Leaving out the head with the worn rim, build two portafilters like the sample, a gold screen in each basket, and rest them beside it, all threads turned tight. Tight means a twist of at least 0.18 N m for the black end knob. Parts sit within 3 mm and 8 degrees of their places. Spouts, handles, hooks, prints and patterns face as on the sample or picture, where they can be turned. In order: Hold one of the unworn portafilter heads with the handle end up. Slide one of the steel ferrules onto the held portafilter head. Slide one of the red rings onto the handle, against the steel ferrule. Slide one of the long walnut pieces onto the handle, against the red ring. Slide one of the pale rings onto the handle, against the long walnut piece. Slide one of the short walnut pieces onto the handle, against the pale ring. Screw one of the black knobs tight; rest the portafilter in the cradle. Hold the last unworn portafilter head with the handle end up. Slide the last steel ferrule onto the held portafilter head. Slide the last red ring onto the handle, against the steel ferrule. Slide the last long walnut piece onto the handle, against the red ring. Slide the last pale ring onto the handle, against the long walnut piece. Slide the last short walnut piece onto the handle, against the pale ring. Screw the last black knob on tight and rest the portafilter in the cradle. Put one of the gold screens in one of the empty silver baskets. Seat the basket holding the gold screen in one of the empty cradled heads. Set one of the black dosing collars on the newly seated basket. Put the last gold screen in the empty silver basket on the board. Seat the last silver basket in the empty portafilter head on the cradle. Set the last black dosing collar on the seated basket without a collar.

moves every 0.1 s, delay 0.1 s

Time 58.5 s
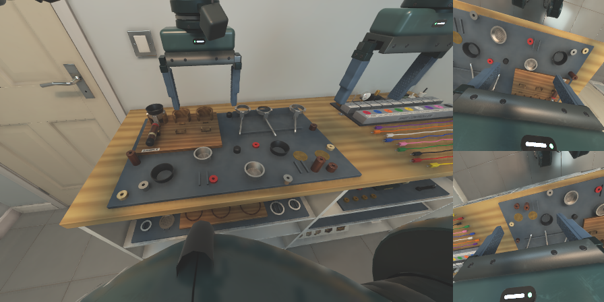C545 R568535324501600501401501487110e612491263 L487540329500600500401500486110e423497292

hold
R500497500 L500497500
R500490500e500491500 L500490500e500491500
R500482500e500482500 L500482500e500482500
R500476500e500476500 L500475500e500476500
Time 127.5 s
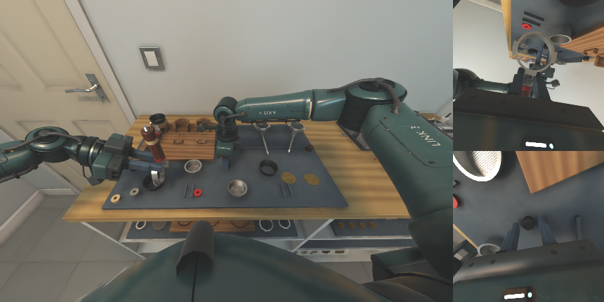C545 R500609346500600500517500599039e568537321 L455578320589544512486500599020e366543251

R500502500
hold
R500500500500500500461
hold
hold
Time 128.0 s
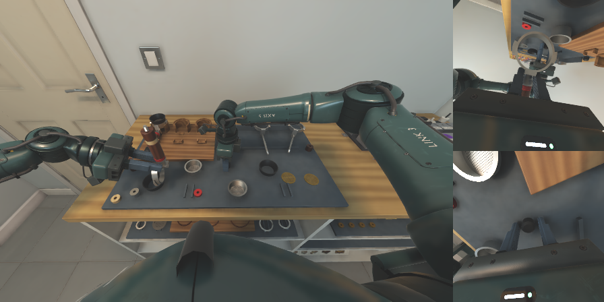C545 R500611346500600500517500599038e568538321 L455578320589544512486500599020e366543251

hold
hold
hold
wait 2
R499488499
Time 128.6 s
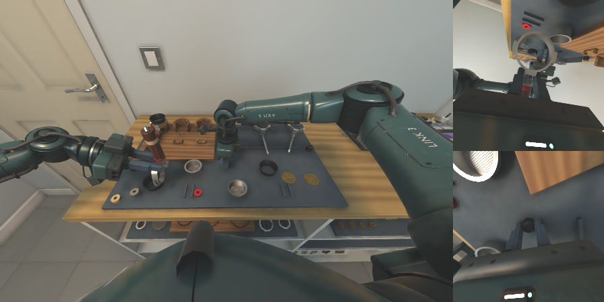C545 R500611346500600500517500599025e568538321 L455578320589544512486500599020e366543251

R498475498
R493462494
R488456489
R482453486501499500500
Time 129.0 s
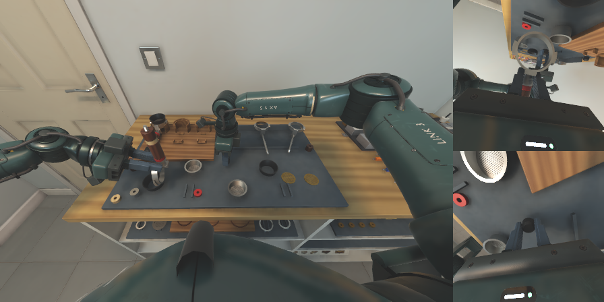C545 R498602345500600500517500599025e568533321 L455578320589544512486500599020e366543251

R479454484e486474498
R478455483500499500500e484473497
R478454483500499500500
R479455483
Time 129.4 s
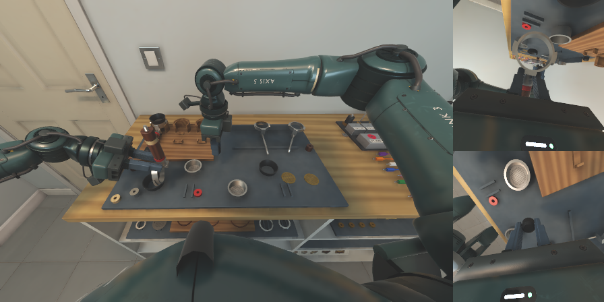C545 R490582339500600501516499599025e563523320 L455578320589544512486500599020e366543251

R479455483
R478455483501499501500
R478455483
R477456482
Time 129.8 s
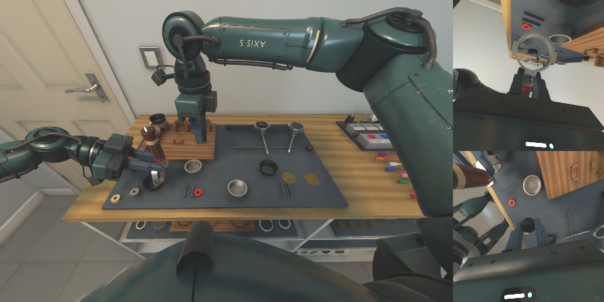C545 R481563332499600502515498599025e555513318 L455578320589544512486500599020e366543251

R475459482500499500500
R472466481
R470475481
R475486484
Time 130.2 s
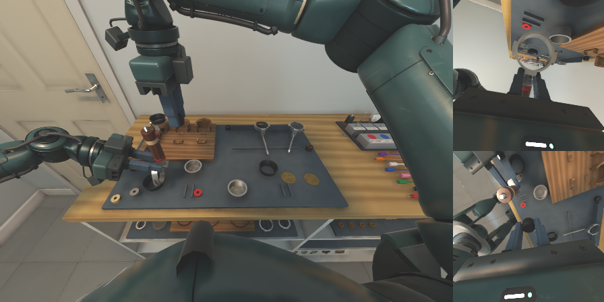C545 R470546325499600502514498599025e544505314 L455578320589544512486500599020e366543251

R481493489
R490497495
hold
hold
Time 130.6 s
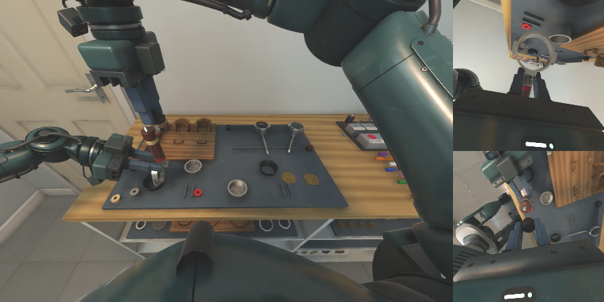C545 R462542320499600502514498599025e535502311 L455578320589544512486500599020e366543251

hold
hold
R492501500
R485502500501500500500
R484504500
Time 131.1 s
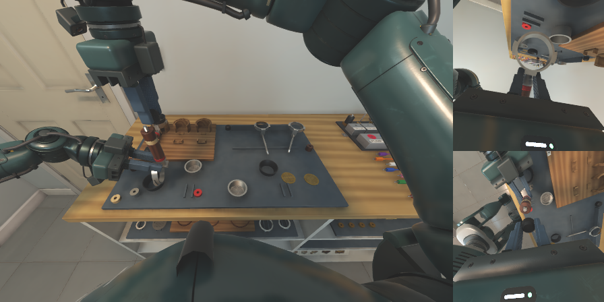C545 R461542320498600502514498599025e534502310 L455578320589544512486500599020e366543251

R488505501
R494506501500500501500
R497507500
R500505500
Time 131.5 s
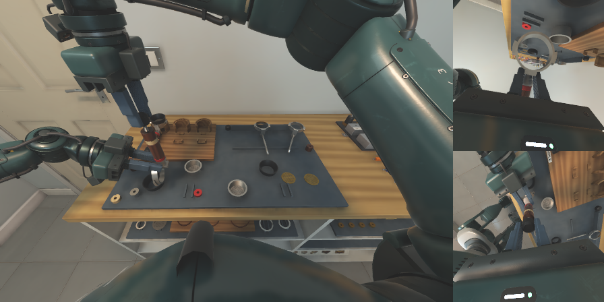C545 R455544320498600503514497599025e529503309 L455578320589544512486500599020e366543251

hold
hold
R500500500
hold
R500502500
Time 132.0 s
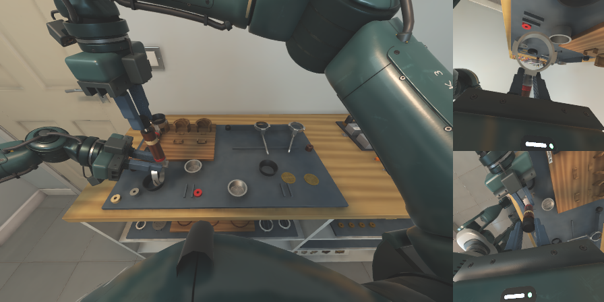C545 R455545320498600503514497599025e530504310 L455578320589544512486500599020e366543251

R500504500
R500505500
R500505501
R500505501
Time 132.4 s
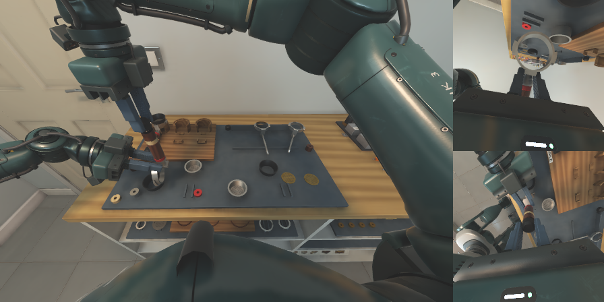C545 R455547320498600503514497599025e530505310 L455578320589544512486500599020e366543251

R499506500
R500499500 L500499500
hold
hold
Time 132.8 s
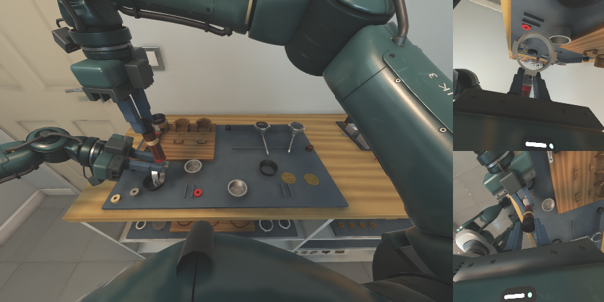C545 R455547320498600503514497599025e530505310 L455579320589544512486500599020e366543251

hold
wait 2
R500500500500513501500
R500500500500528501500
R500500500499542501500
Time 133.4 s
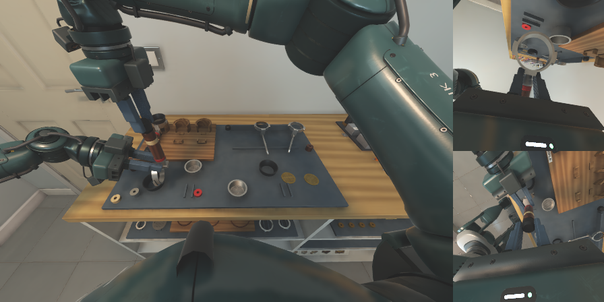C545 R455547320498600503520497598025e530505310 L455579320589544512486500599020e366543251

R500500499499550501500
R500500499499554501500
R500500499499555502500
R500500499498556502500
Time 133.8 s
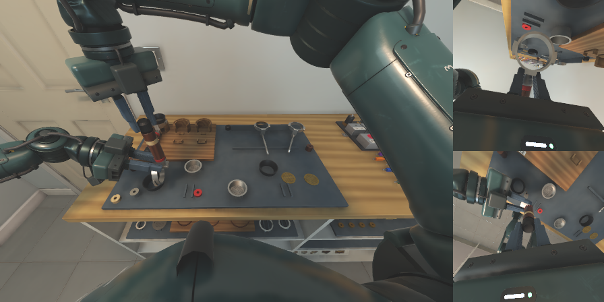C545 R455547320498600504577499564025e530502309 L455579319589544512487500599020e366543251

R500500499498556502500
R499500499499556502500
R499500500499555502500
R499500500499555502500
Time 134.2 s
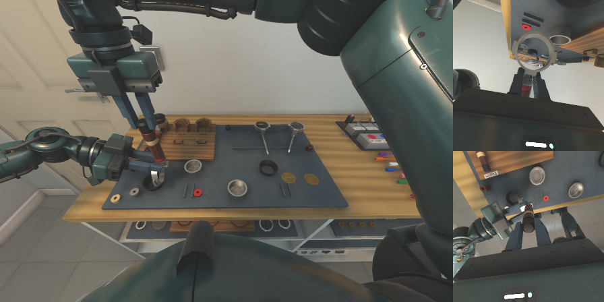C545 R455547320498600503599502489025e530498306 L455579320589544512486500599020e366543251

R500500500499556502500
R500500499499556501500
R500501499499554501500
R500501500499546501500
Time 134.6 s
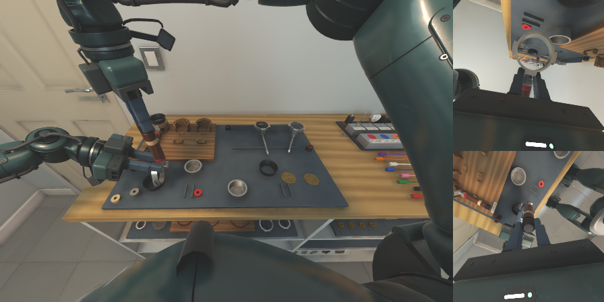C545 R455547320498600503561504421025e530494303 L455579320589544512486500599020e366543251

R500500500499536501500
R500499500499521501500
R500498499499508500500
hold
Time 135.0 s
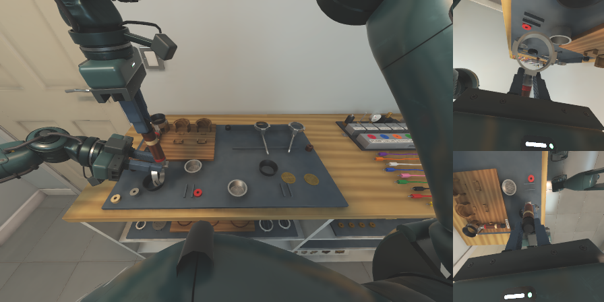C545 R455547320498600504513504401025e529491300 L455579320589544512486501599020e366543251

hold
hold
R500500499499499500510
R500501499499497500509
R500501500500486500500
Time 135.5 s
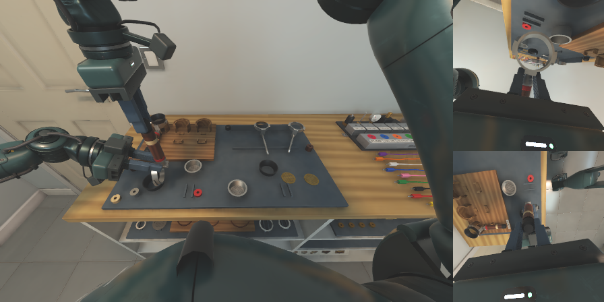C545 R455547320498600504513504401028e529490300 L455579320589543512486500599020e366543251

R500501501500472499500
R501500500500458499500
R501500500500449499500
R500500500501445499500e501508507
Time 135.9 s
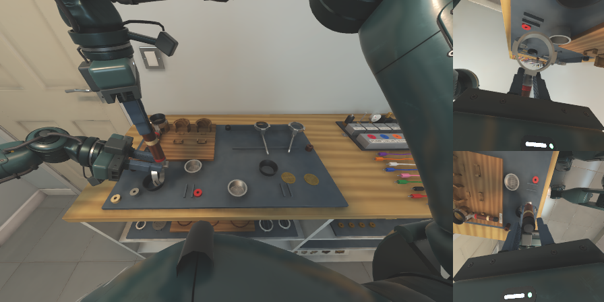C545 R455547320498600503547503412034e530493302 L455579320589544512486500599020e366543251

R500500500501444498500
R500500500501444498500
R500500500501443499500
R500500500501443499500
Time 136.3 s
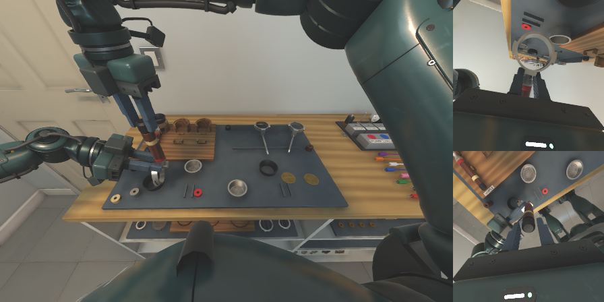C545 R455547320499600503596502473034e530497305 L455579320589544512486500599020e366543251

R500500500501444499500
R500500500501444499500
R500500500501444499500
R500500500501443498500
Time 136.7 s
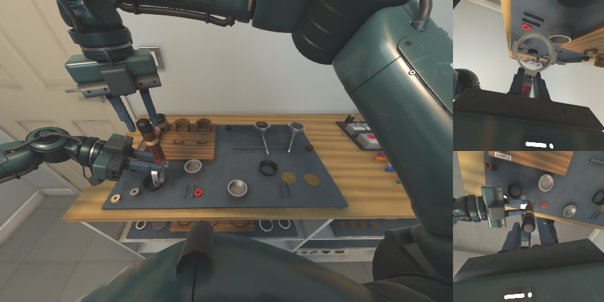C545 R455547320498600503591501542034e530502309 L455579320589544512486500599020e366543251

R500500500501443498500
R500500500501444499500
R501500500501444499500
R500499500501443498500
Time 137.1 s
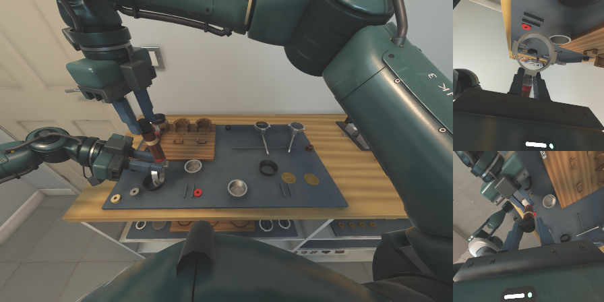C545 R455547320498600503522497598034e530506311 L455579320589544512486500599020e366543251

R500500500501443498500
R499500500501444499500e499504502
R501500500500444499500
R501499500501443498500
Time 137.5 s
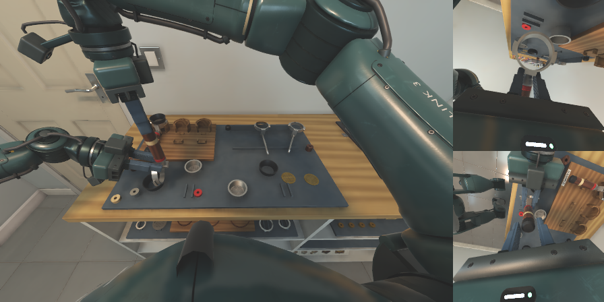C545 R455547320498600503444496583034e529509312 L455579320589544512486500599020e366543251

R500500500501444498500e500499499
R499500499501444498500
R500500500501443499500
R500500500500443499500e500502501
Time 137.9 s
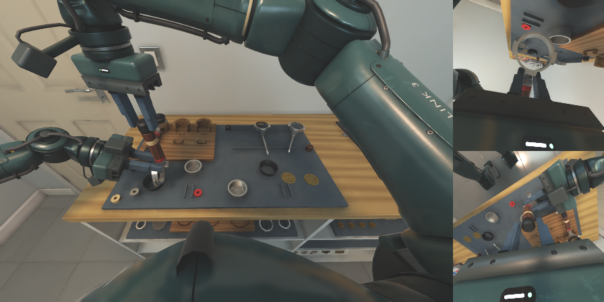C545 R455547320498600503401498516034e529509312 L455579320589544512486500599020e366543251

R500500500501444498500e501495498
R500500500501444498500
R500500499501445499500
R500500500500452499500
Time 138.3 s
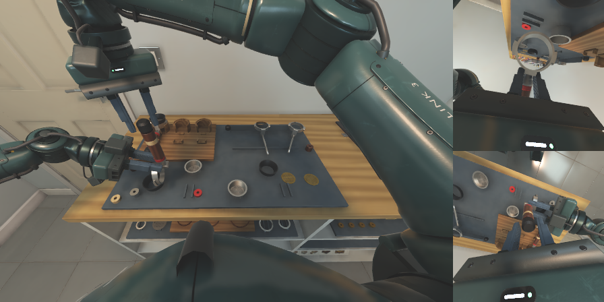C545 R455547320498600503420501440034e529509312 L455579320589544512486500599020e366543251

R500500500501463499466
R500500500501478499500
R500500500500493500500
R500500500500511500500
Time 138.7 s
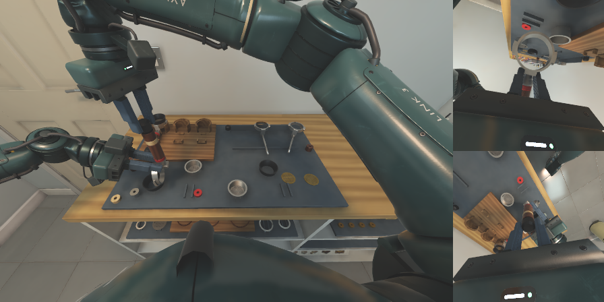C545 R455547320498600503463502407026e528512313 L455579320589544512486500599020e366543251

R500500500500527501500e502493498
R500500500500540501500
R501500500499549501500
R500500500499553501500
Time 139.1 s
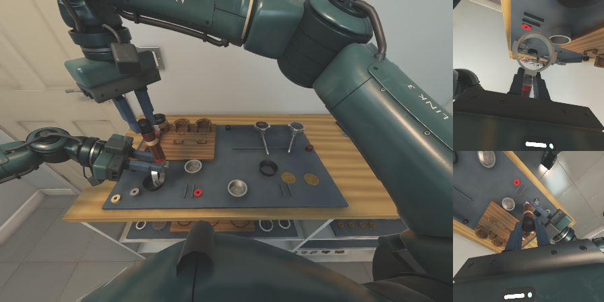C545 R455547320498600504435501424025e529510312 L455579320589544512486500599020e366543251

R500500500499555502500
R500500499499554502500
R500500499498554502500
R500500499498554502500
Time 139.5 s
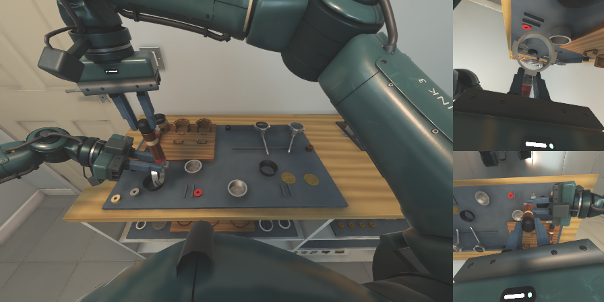C545 R455548320498600504402499482025e529507311 L455579320589544512486500599020e366543251

R500500499499555502500
R500500500499554502500e502490495
R500500500499554502500
R500500500499554502500
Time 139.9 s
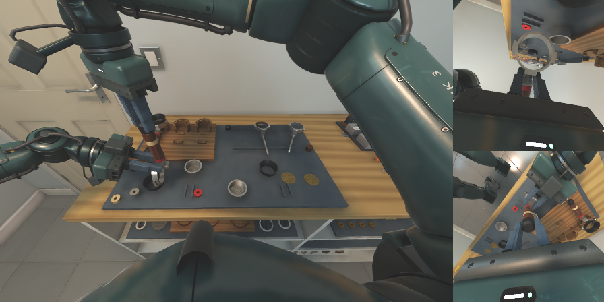C545 R455547320498600503423497564025e530504310 L455579320589544512486500599020e366543251

R500500499499554502500
R500501499499555502500
R500500499499555502500
R500500500499554501500
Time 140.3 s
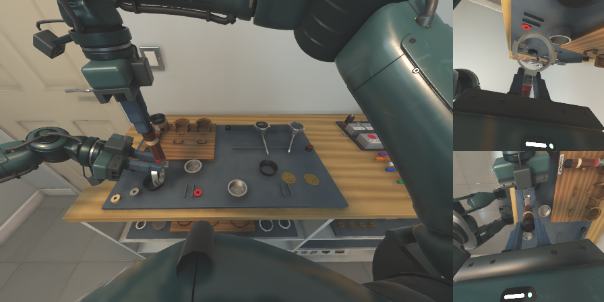C545 R455547320498600504490496599025e530500308 L455579319589544512486500599020e366543251

R499501499498554501500e498488491
R499501499498554502500
R500500499499554502500
R500500499499554502500
